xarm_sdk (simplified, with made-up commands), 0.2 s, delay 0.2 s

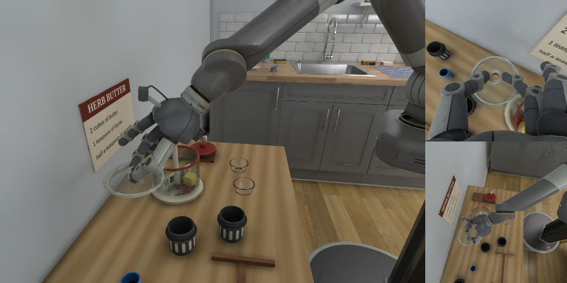R 596 615 165, 45 52 -72, 77 -64 1, 23, tips 0 -25 175, 30 99 174, 0 21 177, -30 99 175. Base. Camera 203 935 468, 48 -76 -45, -84 -54 0
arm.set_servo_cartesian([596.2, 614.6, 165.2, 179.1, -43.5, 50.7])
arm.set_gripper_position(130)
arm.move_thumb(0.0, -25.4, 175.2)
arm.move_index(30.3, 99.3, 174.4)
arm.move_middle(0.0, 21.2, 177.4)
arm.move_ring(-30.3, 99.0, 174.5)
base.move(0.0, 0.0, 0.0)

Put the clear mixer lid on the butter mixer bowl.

arm.set_servo_cartesian([600.6, 530.8, 206.7, 179.6, -42.9, 49.9])
arm.set_gripper_position(48)
arm.move_thumb(0.0, -6.5, 168.2)
arm.move_index(30.3, 95.3, 175.4)
arm.move_middle(0.0, -8.4, 164.5)
arm.move_ring(-30.3, 95.0, 176.5)
